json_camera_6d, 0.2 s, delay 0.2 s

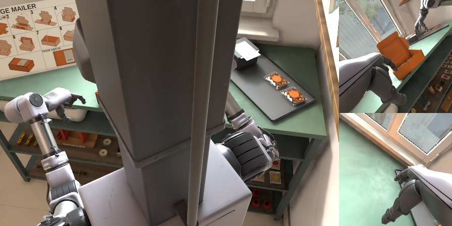R 174 -137 1378, -4 59 80, 13 -79 59, 94, tips 15 -8 124, 25 101 125, 5 101 125, -16 102 122, -39 97 106. L -347 -12 1262, 29 41 87, -51 83 -22, 45, tips 15 -5 125, 24 -87 126, 5 -43 74, -11 -40 66, -27 -37 60. Base. Camera 1866, -2 -65 -76
{"right": {"position": [0.174, -0.137, 1.378], "rotation": [-0.991, -0.126, 0.048, 0.130, -0.794, 0.594], "gripper": 0.094, "thumb": [0.015, -0.008, 0.124], "index": [0.025, 0.101, 0.125], "middle": [0.005, 0.101, 0.125], "ring": [-0.016, 0.102, 0.122], "little": [-0.039, 0.097, 0.106]}, "left": {"position": [-0.347, -0.012, 1.262], "rotation": [0.808, 0.383, -0.447, -0.514, 0.830, -0.218], "gripper": 0.045, "thumb": [0.015, -0.005, 0.125], "index": [0.024, -0.087, 0.126], "middle": [0.005, -0.043, 0.074], "ring": [-0.011, -0.040, 0.066], "little": [-0.027, -0.037, 0.060]}, "base": [0.000, 0.000, 0.000]}

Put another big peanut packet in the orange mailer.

{"right": {"position": [0.270, -0.167, 1.409], "rotation": [-0.915, -0.284, 0.287, 0.399, -0.742, 0.538], "gripper": 0.094, "thumb": [0.015, -0.008, 0.124], "index": [0.025, 0.101, 0.125], "middle": [0.005, 0.101, 0.125], "ring": [-0.016, 0.102, 0.122], "little": [-0.039, 0.099, 0.105]}, "left": {"position": [-0.347, -0.012, 1.262], "rotation": [0.808, 0.385, -0.445, -0.515, 0.829, -0.218], "gripper": 0.045, "thumb": [0.015, -0.005, 0.125], "index": [0.025, -0.087, 0.126], "middle": [0.005, -0.043, 0.073], "ring": [-0.011, -0.040, 0.066], "little": [-0.027, -0.037, 0.059]}, "base": [0.000, 0.000, 0.000]}
